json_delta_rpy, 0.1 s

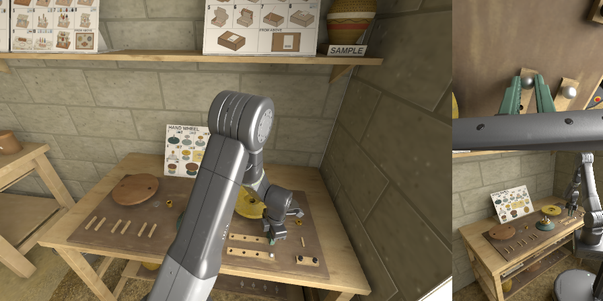R 187 -422 39, 0 0 -100, -94 34 0, 17. Base. Camera -93 -49 730, 72 -44 -54, -52 -85 0

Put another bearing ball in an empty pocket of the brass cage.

{"arm": {"position": {"x": 3.8, "y": 3.4, "z": 9.4}, "rotation": {"roll": 0.0, "pitch": 0.0, "yaw": 0.3}, "grip": 0.10}}
